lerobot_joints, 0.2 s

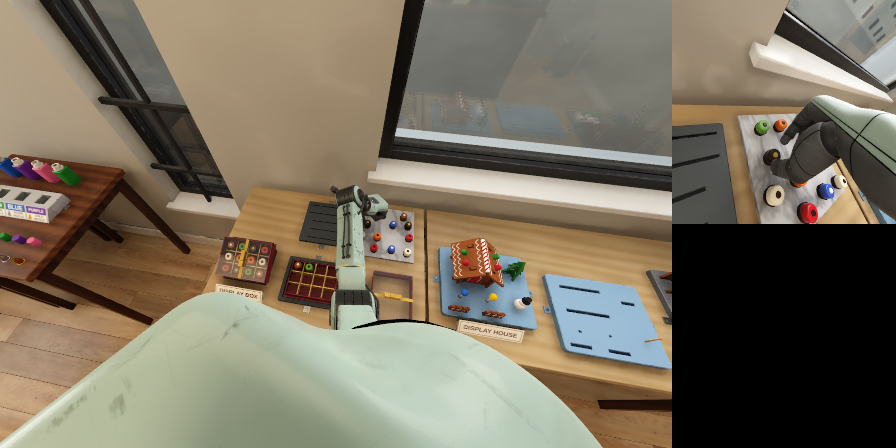R joints -43 24 70 -31 -73 58, 601 370 66, 0 0 -100, 98 -19 0, 16, tips 19 32 149, 20 82 151, 8 52 89, -14 48 79. Torso joints 747. Base. Head 44 56. Camera 82 49 915, 40 39 -83, 69 -72 0
{"j1.pos": -43.3, "j2.pos": 24.2, "j3.pos": 70.2, "j4.pos": -30.6, "j5.pos": -72.8, "j6.pos": 57.5, "grip.pos": 14, "thumb_x.pos": 19.0, "thumb_y.pos": 31.5, "thumb_z.pos": 148.5, "index_x.pos": 19.9, "index_y.pos": 81.9, "index_z.pos": 150.6, "middle_x.pos": 8.0, "middle_y.pos": 51.9, "middle_z.pos": 89.3, "ring_x.pos": -13.6, "ring_y.pos": 48.4, "ring_z.pos": 79.3, "t1.pos": 747.3, "forward.pos": 0.0, "left.pos": 0.0, "turn_left.pos": 0.0, "pan.pos": 44.0, "tilt.pos": 56.1}

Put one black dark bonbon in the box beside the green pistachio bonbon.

{"j1.pos": -43.4, "j2.pos": 24.3, "j3.pos": 68.0, "j4.pos": -31.0, "j5.pos": -71.1, "j6.pos": 58.7, "grip.pos": 14, "thumb_x.pos": 19.2, "thumb_y.pos": 31.8, "thumb_z.pos": 148.6, "index_x.pos": 19.6, "index_y.pos": 81.5, "index_z.pos": 150.5, "middle_x.pos": 8.1, "middle_y.pos": 52.0, "middle_z.pos": 89.4, "ring_x.pos": -13.6, "ring_y.pos": 48.4, "ring_z.pos": 79.4, "t1.pos": 747.3, "forward.pos": 0.0, "left.pos": 0.0, "turn_left.pos": 0.0, "pan.pos": 43.8, "tilt.pos": 56.1}
